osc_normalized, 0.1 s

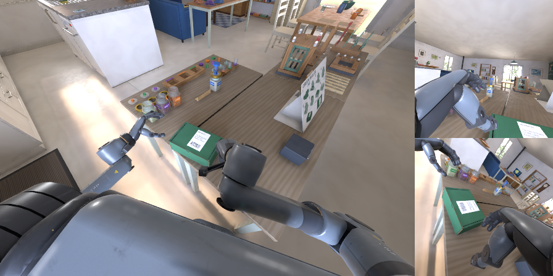R 359 41 1026, 0 0 -100, 93 36 0, 69, tips 17 4 123, 27 90 125, 6 89 125, -16 88 122. L 461 355 1004, 62 -63 -47, -77 -36 -53, 73, tips 16 -2 124, 28 -91 125, 6 -92 125, -17 -91 121. Base. Head 18 54. Camera 120 24 1483, 56 18 -81, 30 -95 0

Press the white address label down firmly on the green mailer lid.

[-0.001, -0.001, 0.003, 0.000, 0.000, 0.000, -0.51, 0.000, 0.000, 0.000, 0.000, 0.000, 0.000, 0.000, 0.000, 0.000, 0.000, 0.000, 0.000, -0.002, -0.001, 0.002, 0.000, 0.000, 0.000, -0.51, 0.000, 0.000, 0.000, 0.000, 0.000, 0.000, 0.000, 0.000, 0.000, 0.000, 0.000, 0.000, 0.000, 0.000, 0.000, 0.000, 0.000]
